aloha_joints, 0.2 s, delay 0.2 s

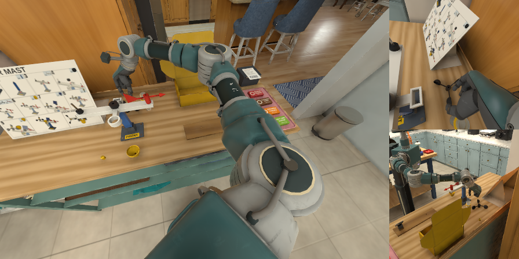R joints 88 38 -89 62 102 -60 9, 688 -152 136, -25 23 -94, 93 33 -17, 22, tips 14 21 124, 15 72 126, 6 43 74, -10 40 66, -22 39 60. Torso joints 720. Base. Head -44 56. Camera 107 -53 559, 40 -38 -83, -69 -73 0
[1.539, 0.656, -1.559, 1.086, 1.776, -1.049, 0.151, 0.23, 0.014, 0.021, 0.124, 0.015, 0.072, 0.126, 0.006, 0.043, 0.074, -0.010, 0.040, 0.066, -0.022, 0.039, 0.060, 0.720, 0.000, 0.000, 0.000, -0.759, 0.975]

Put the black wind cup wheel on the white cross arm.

[1.552, 0.565, -1.679, 0.900, 1.954, -0.835, -0.096, 0.22, 0.015, 0.021, 0.124, 0.015, 0.072, 0.126, 0.006, 0.043, 0.074, -0.010, 0.040, 0.066, -0.021, 0.039, 0.060, 0.720, 0.000, 0.000, 0.000, -0.757, 0.975]
